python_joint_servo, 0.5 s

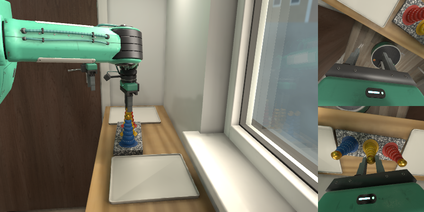R joints 87 -6 -104 72 -88 75 -106, 563 164 153, 0 1 -100, -7 100 1, 25. L joints 67 82 -76 125 82 -84 -133, 430 414 202, 0 0 -100, 9 -100 0, 70. Torso joints 697. Base. Camera 304 -922 516, 33 89 -30, 94 -34 2
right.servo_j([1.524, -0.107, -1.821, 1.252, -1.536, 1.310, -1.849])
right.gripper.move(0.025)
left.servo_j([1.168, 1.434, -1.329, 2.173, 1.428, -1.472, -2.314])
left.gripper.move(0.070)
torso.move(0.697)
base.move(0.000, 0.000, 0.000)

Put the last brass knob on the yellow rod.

right.servo_j([1.541, -0.111, -1.848, 1.254, -1.506, 1.292, -1.197])
right.gripper.move(0.017)
left.servo_j([1.171, 1.435, -1.326, 2.174, 1.433, -1.478, -2.315])
torso.move(0.694)
